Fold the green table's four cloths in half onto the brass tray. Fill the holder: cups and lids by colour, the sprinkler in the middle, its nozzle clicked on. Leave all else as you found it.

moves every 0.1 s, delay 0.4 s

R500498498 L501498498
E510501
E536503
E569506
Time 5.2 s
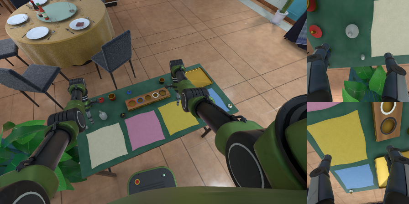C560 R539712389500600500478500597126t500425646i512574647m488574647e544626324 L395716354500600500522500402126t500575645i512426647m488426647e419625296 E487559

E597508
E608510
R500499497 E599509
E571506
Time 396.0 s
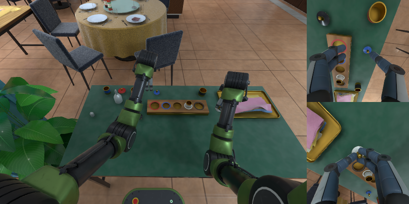C553 R590654360497600493440493421000t500491644i512509647m488504645e566650283 L491649396500600500496500600057t500537645i512464647m488463647e468631305 E500552

R474499512498492501500 L437499512500490500500
R472499514499491501500 L437501511500491500500
R470500515500491501500 L437502511500491500500
R467501516500490500500 L437504511501491500500
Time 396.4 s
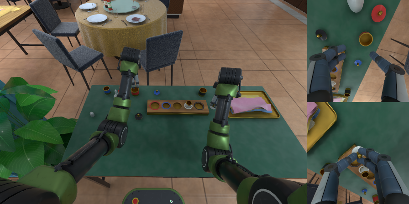C553 R583654364495599489445488418000t500491644i512509647m488504645e564648286 L470648401500600500483500599057t500537645i512464647m488463647e459631307 E500552

R464502517500490500500 L437506511501491501500
R462502517500489500500 L438509510501491501500
R462503516500490500500 L441514510500491501500
R466505512 L451524508500492500500
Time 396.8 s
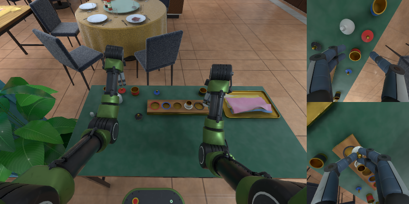C553 R574654368495599487453486413000t500491644i512509647m488504645e561647290 L449649405500600499472501596057t500537645i512464647m488463647e450630310 E500552

R473505509 L463532505500494500500
R482505505501499501500 L476531502
R489503503 L485524500501498501500
L494513499
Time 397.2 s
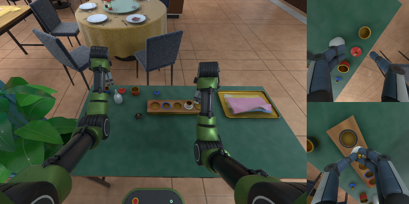C553 R561655374497599486464486408000t500491644i512509647m488504645e557645293 L428653409500600500462500593057t500537645i512464647m488463647e441628312 E500552

L498506499
hold
hold
hold
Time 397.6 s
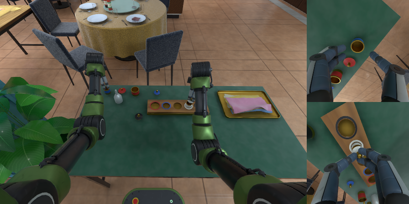C553 R555657376497599486466486407000t500491644i512509647m488504645e554644294 L420662410500600500458500591057t500537645i512464647m488463647e437628311 E500552

R500499499
hold
L501498499
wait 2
R500501499
R499503499 L501499499
R499505499
R499506500
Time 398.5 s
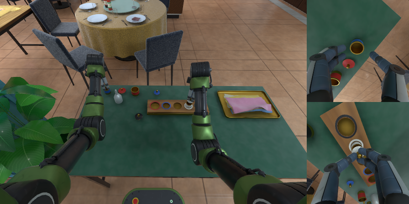C553 R555657377497599487466486407000t500491644i512509647m488504645e554644294 L419663410499600500458500591057t500537645i512464647m488463647e437628311 E500552

R500506500
R500506499
R500505499
R500505499
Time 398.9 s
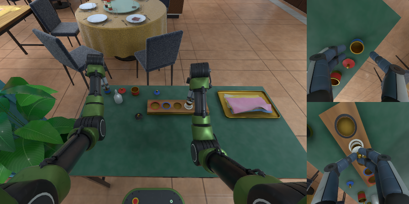C553 R554658377497599486466486407000t500491644i512509647m488504645e553645293 L420663411499600500458500591057t500537645i512464647m488463647e437628311 E500552

R500504499
R501504499
R501503499
R501503499
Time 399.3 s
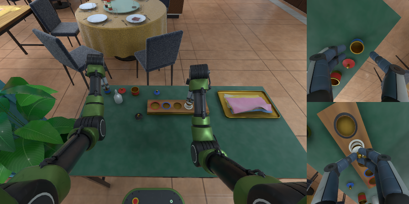C553 R554660377497599487466486407000t500491644i512509647m488504645e553645292 L420663411499600500458500591057t500537645i512464647m488463647e437628311 E500552

R500503499
R500503499
R500503498
R500499499
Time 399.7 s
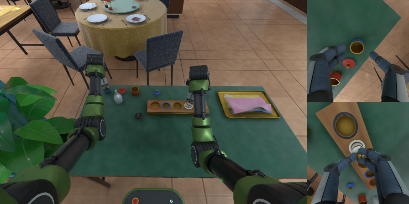C553 R554662377497599487466486407000t500491644i512509647m488504645e554646292 L420663411499600500458500591057t500537645i512464647m488463647e437628311 E500552

hold
hold
hold
hold
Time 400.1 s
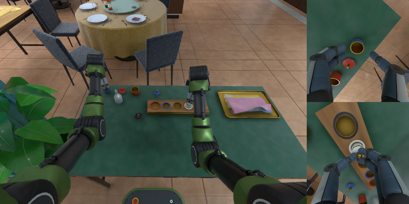C553 R554662377497599487466487407000t500491644i512509647m488503645e554646292 L420663411499600500458500591057t500537645i512464647m488463647e437628311 E500552

hold
R500500499
R500501499
R500503499
hold
R501504498
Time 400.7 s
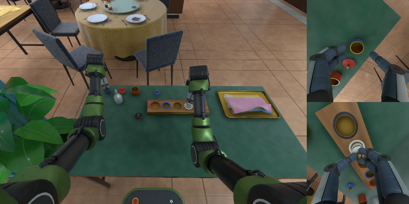C553 R554662377497599487466486407000t500491644i512509647m488503645e554646292 L420663411499600500458500591057t500537645i512464647m488463647e437628311 E500552

hold
hold
hold
hold
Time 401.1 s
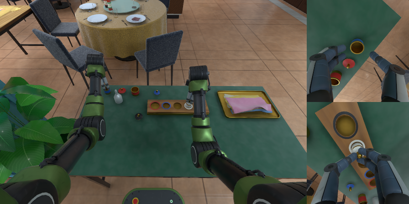C553 R554662377497599487466487407000t500491644i512509647m488503645e554646292 L420663411499600500458500591057t500537645i512464647m488463647e437628311 E500552

R500503499
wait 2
R500502498i500491497 L501503499t500499500i500501500m500501500
R500501498t500501498i500498498m500504500 L501508499t500495500i500504500m500504500
Rt500491501i500508500m500514502 L500513499t500498500i500502500m500502500
Rt500486501i500513500m500516502 L500516498t500495499i500504499m500504499
Rt500486502i500514501m500520503 L500517498t500501500i500499500m500499500
Ri500511500m500518502 L500517498i500499500m500499500
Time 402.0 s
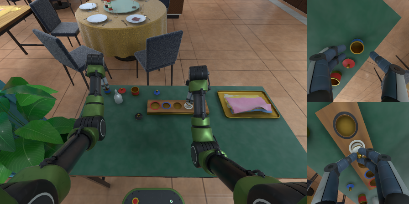C553 R554662377497599487466486407000t500491644i512509647m488503645e554646292 L420664411499600500458500591056t500537645i512464647m488464647e437628311 E500552

R501499499t500497500i500505500m500511501 L500515498
Ri500501500m500502500 L500511498
Ri500498500m500498500 L500508498
Rm500497500
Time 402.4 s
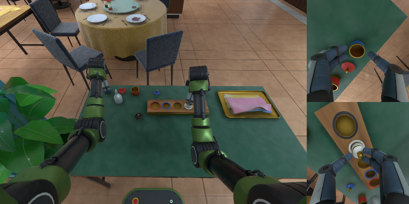C553 R554662377497599487466486407022t500479645i512520647m488516646e553646292 L420669410499600500458500591049t500533645i512467646m488467646e437630310 E500552

L501502499
hold
hold
L500499499
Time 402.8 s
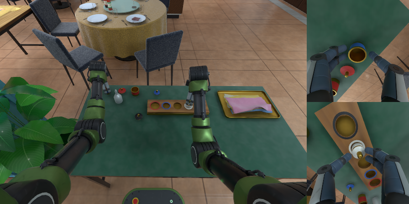C553 R554662377497599487466486407031t500476645i512524647m488525647e554646292 L420674410499600500458500591053t500535645i512465647m488465646e437630309 E500552

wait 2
R500491499t500491500i500508500m500508500 Lt500495500i500505500m500505500
R501483500t500483500i500517500m500516500
R505477504502501499500t500484500m500516500 Li500505500m500505500
R512478510503503499500 Lt500495500i500505500m500505500
R520484518504504499500 Lt500495500i500505500m500505500
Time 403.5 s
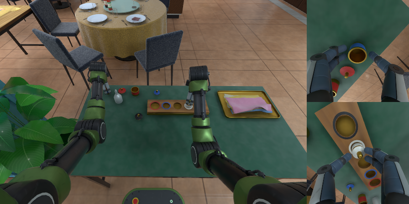C553 R554662377497599487466486407030t500476645i512523646m488523647e554646292 L420674410499600500458500591053t500535645i512465647m488465646e437631309 E500552

R528492525505504499500 Li500505500m500505500
R532497530505504499500 Lt500496500i500505500m500505500
R534499531505504498500 Lt500501500i500501500m500505500
R533500532505504498500 Lt500498500i500502500m500501500
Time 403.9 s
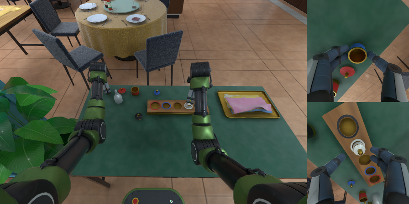C553 R556656378497599488465488407061t500460645i512538647m488538647e554644294 L420674410499600500458500591042t500530645i512471647m488470647e437631309 E500552

R533502531504504498500 Lt500493499i500505499m500504499
R532507531504504499500 Lt500489497i500507498m500505498
R530513529503503499500 Lt500492497i500506498
R527518526503503499500 Lt500492497i500507498m500506498
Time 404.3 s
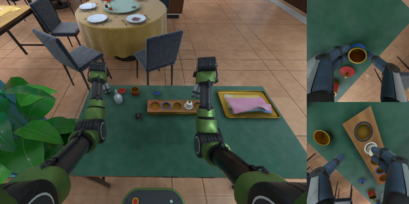C553 R566655388498600493460493409064t500459645i512540646m488540647e557640300 L420674410499600500458500591036t500527646i512474647m488475647e437631309 E500552

R524519523503503499500 Lt500493498
R518517517
R512512511
R506507505
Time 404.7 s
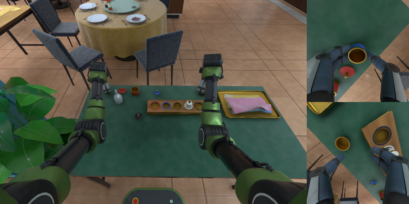C553 R576657399499600497456497410064t500459645i512540646m488540647e562635305 L420674410499600500458500591034t500526645i512475647m488475646e437631308 E500552

hold
hold
hold
R500502499 L500488499
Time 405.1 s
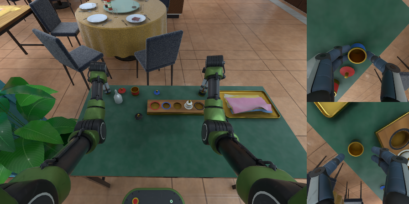C553 R583663406500600499454499411064t500459645i512540646m488540647e564632308 L420674410499600500458500591034t500526645i512475647m488475646e437631308 E500552

R500505499t500504500i500497500m500497500 L502477499
R500509499t500502500i500498500 L510465501500501499500
R500512499501501500500t500504500i500497500m500497500 L520461503500502499500
R500514499t500501500i500499500m500499500 L534465506500504499500
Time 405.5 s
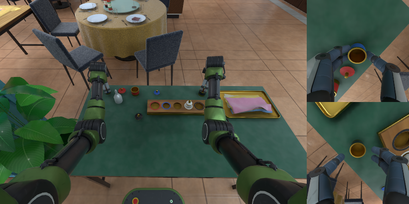C553 R584664406500600499454499411064t500459645i512540646m488540647e565631308 L420674410499600500458500591034t500526645i512475647m488475646e437631308 E500552

R500515499 L545474507500506500500t500491498i500509498m500508498
R501514499t500499500 L553484506499507500500t500490498m500509498
R501512499 L556490504499507500500t500489498i500510498
R500510499 L557493500500507499500
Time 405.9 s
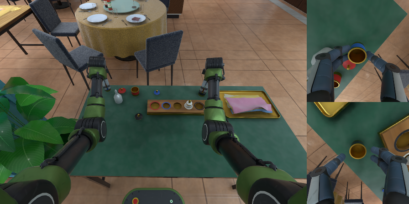C553 R584666407500600500453500412059t500461645i512538647m488538647e565632308 L422665411500600500459500591034t500526645i512475647m488475646e438629310 E500552

R500507499 L557496496500507499500t500489497
R500504499 L557498492500508499500
R500502499 L556498490500508500500
L556498489500509500500
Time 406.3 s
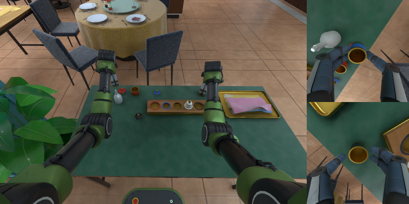C553 R584671407500600500453500412059t500462645i512537647m488538647e564633307 L438658413500600500466500594033t500526645i512475647m488476646e445626313 E500552

L556498489500509500500
L556499488500509500500
R499499499 L556499486500508500500
L554499481500508499500
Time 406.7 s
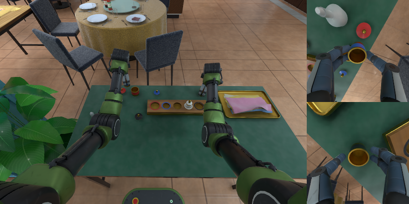C553 R584674407500600500453500412059t500461645i512537647m488538647e564633306 L458658412501600500474501597033t500526645i512475647m488475646e453627312 E500552

L552499476500508499500
L548500470500508499500
L546501466500508500500
L544501463500509500500
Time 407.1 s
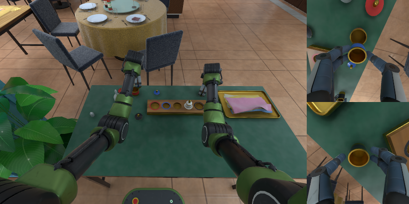C553 R584674407500600500453500412059t500461645i512537647m488538647e564633306 L474657409500600500483500599033t500526645i512475647m488475646e461627310 E500552

L544502462500509500500
L543503462500508499500
L542505462500507499500
L538507463500507500500
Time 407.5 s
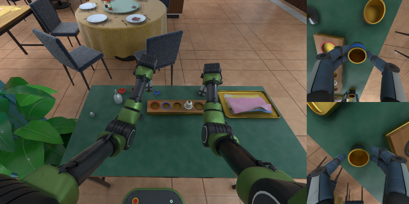C553 R584674407500600500453500412059t500461645i512537647m488538647e564633306 L494658399500600500493500600033t500525645i512475647m488475646e468631305 E500552

L533507465500506500500
L524506472500505500500
L517504480
R499499499 L509503489499502500500
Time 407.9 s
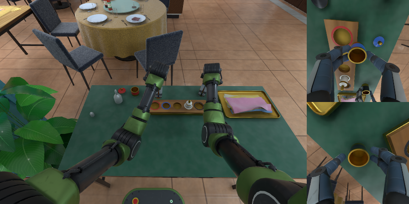C553 R584674407500600500453500412059t500461645i512537647m488538647e564633306 L509659387501600500503500600033t500525645i512475647m488475646e473636297 E500552

hold
hold
hold
L499498498
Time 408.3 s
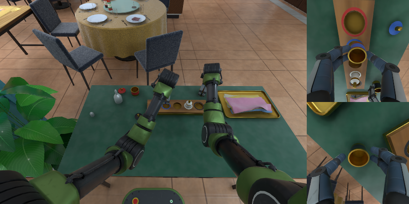C553 R584674407500600500453500412059t500461645i512537647m488538647e564633307 L519661377500600500509500600033t500525645i512475647m488475646e476639291 E500552

hold
hold
L499499499
hold
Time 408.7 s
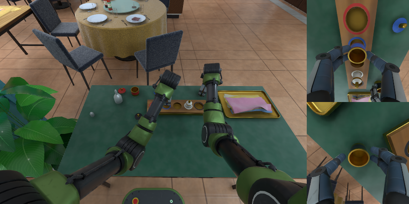C553 R584674407500600500453500412059t500461645i512537647m488538647e564633307 L520662376500600499510500599033t500525645i512475647m488475646e476639291 E500552

R499498499 L498500500
hold
hold
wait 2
L499501498
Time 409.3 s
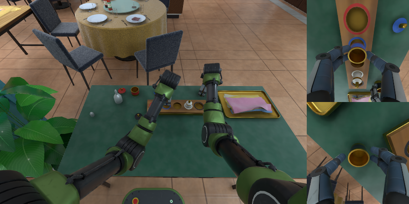C553 R584674407500600500453500412059t500461645i512537647m488538647e564633307 L520662376500600499510500599033t500525645i512475647m488475646e476639291 E500552

L498503497
L498505497
L498506498
L499507499
L499507499
L499506499
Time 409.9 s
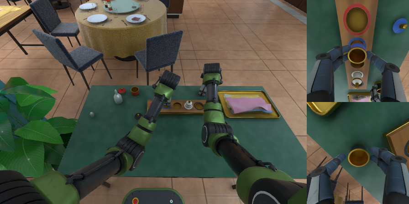C553 R584674407500600500453500412059t500461645i512537647m488538647e564633307 L519662376500600499510500599033t500525645i512475647m488475646e476640291 E500552

L499506499
L499506499
L499506499
L499505499
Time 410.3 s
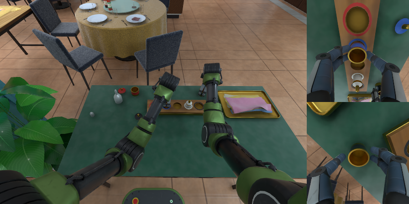C553 R584674407500600500453500412059t500461645i512537647m488538647e564633307 L519665376500600499510500599033t500525645i512475647m488475646e475640290 E500552

L499504499
L499503499
L499503499
L499502499
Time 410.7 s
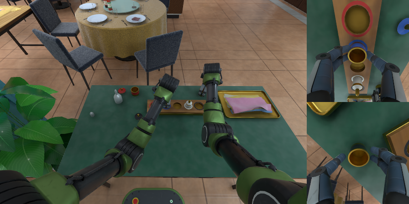C553 R584674407500600500453500412059t500461645i512537647m488538647e564633307 L519667376500600499510501599033t500525645i512475647m488475646e475641289 E500552

L499502499
L499502499
hold
hold
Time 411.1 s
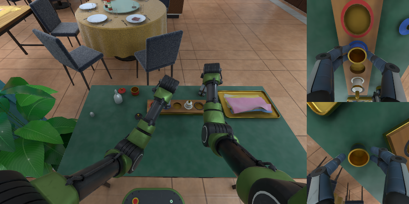C553 R584674407500600500453500412059t500461645i512537647m488538647e564633307 L519669376500600499510501599033t500525645i512475647m488475646e475641289 E500552

L499499499
hold
hold
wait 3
Rt500505500i500495500m500495500 Lt500494499i500506499m500505499
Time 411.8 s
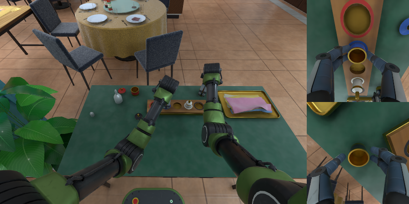C553 R584674407500600500453500412059t500461645i512537647m488538647e564633307 L519669376500600499510501599033t500525645i512475647m488475646e475641289 E500552

Lt500499500i500501500m500501500
Rt500505500i500495500m500495500 Lt500501500i500499500m500499500
Rt500505500i500495500m500495500 Lt500503500i500497500m500497500
Rt500505500i500495500m500495500 Lt500503500i500496500m500496500
Rt500505500i500495500m500494500 Lt500507500i500492500m500493500
Rt500505500i500495500m500494500 Lt500508500i500491500m500492500
Rt500501500i500495500m500500499 Lt500507500
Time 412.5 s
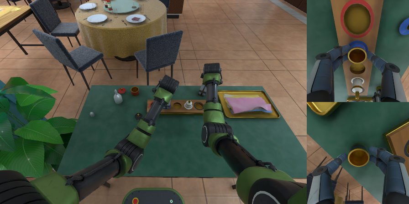C553 R584674407500600500453500412050t500466645i512533647m488533647e564633307 L519669376500600499510500599035t500527645i512474647m488474647e475641289 E500552

Rt500504499i500498499m500497499 Li500497500m500496500
Rt500508498i500495499m500493498
Rt500512497i500492498m500490498
hold
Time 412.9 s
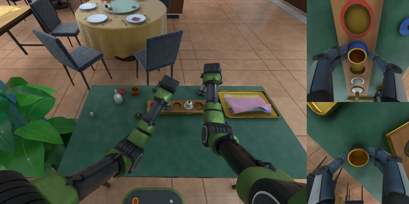C553 R584674407500600500453500412042t500470646i512529647m488529647e564633307 L519669376500600499510501599048t500533645i512467647m488468647e475641289 E500552

Rt500511497i500491498m500490498
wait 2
R499490499 L499490499t500507500i500493499m500493500
R499482498 L498480500
R497472494 L491472504501498500500t500506500
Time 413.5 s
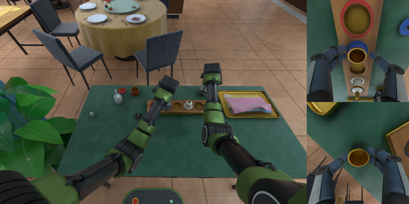C553 R584674407500600500453500412039t500472645i512528647m488529647e564633307 L519669376500600499510500599055t500537645i512464647m488465647e475641289 E500552

R495468489 L482472510501495500500i500497500m500497500
R492473482 L470479517501494500500
R490481478 L461487523500494500500
R488489474 L456493527500494500500
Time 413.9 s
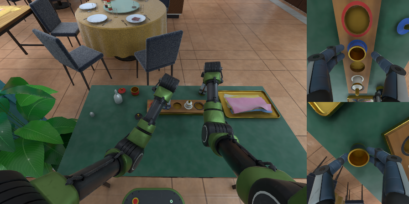C553 R584671407500600500453500412039t500472645i512528647m488529647e564633307 L519666376500600500510500599066t500542645i512459646m488459647e475641289 E500552

R488493473 L454496529500494500500
R488496472 L454499528500494500500
R488497471 L453500528500493500500
R488499471 L453501527501493500500
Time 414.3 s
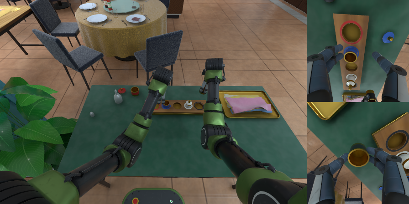C553 R582663402500600501453501412039t500472645i512528647m488529647e563635305 L511659381500600500504500600069t500544645i512457647m488458647e473639293 E500552

R488499470 L453503527501493500500
R488499471 L453505526501493500500
R488499471 L454506526500493500500
R488500472 L457508524500494500500
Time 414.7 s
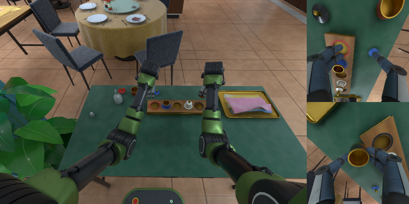C553 R578662392500600501453501412039t500472645i512528647m488529647e561641298 L494659392500600500496500600069t500544645i512457647m488458647e468637299 E500552

R490500474 L461508522500494500500
R492500479 L469507517
R495499485 L478505511501497500500
R497500491 L488503505
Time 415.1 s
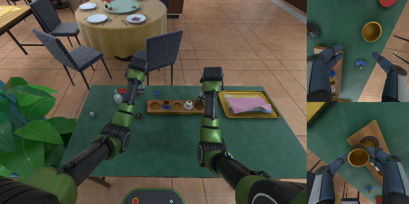C553 R574662382500600501453500412039t500472645i512528647m488529647e560646291 L479661402501600500488500599069t500544645i512457647m488458647e462634304 E500552

R498499496 L495500502
R499499498
hold
hold
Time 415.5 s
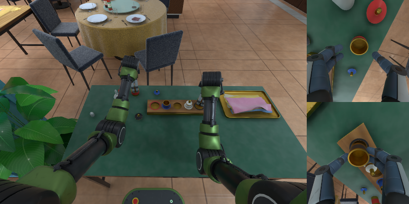C553 R572662376500600500453500412039t500472645i512528647m488529647e558649285 L469664407501600500483500599069t500544645i512457647m488457647e457631307 E500552

hold
hold
hold
L500499498
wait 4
R500500499 L500501499t500496500i500503500m500503500
R500501499 L500504499t500498500m500502500
R500503499 L500506499t500496500i500503500m500503500
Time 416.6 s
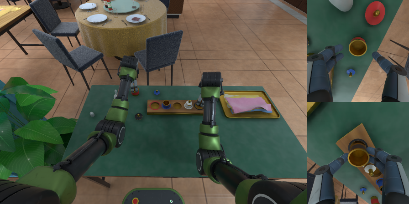C553 R571662375500600500453500412039t500472645i512528647m488529647e558650285 L468664408501600501483500599069t500544645i512457647m488457647e457631307 E500552

R500503499 L500507499t500501500i500501500m500501500
R500503499 L500506499500500501500t500501500
R499503499 L499506499t500501500
R499504499 L499506499
R499504499 L499507499
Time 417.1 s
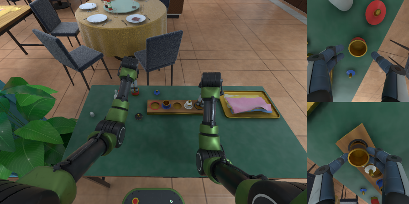C553 R571663375500600500453500412039t500472645i512528647m488529647e558650285 L468665408501600501483500599064t500541645i512460647m488460647e457632307 E500552

R500503499 L500507499
R500502499 L500507499
R500502499 L500507499
R500502499 L500507499
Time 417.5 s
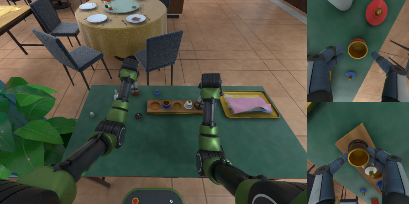C553 R571664375500600500453500412039t500472645i512528647m488529647e558650284 L468667408500600500483500599065t500542645i512460647m488460647e457632307 E500552

R500503499 L500506499500499500500
R499503499 L500506499
R499503499 L499506499
R499503499 L499506499
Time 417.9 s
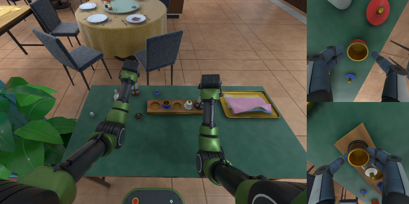C553 R571666375500600500453500412039t500472645i512528647m488529647e558650284 L468670408500600500483500599065t500542645i512460647m488460647e457632307 E500552

R500504499 L499506499
R500504499 L500504499
R500504499
R500503499
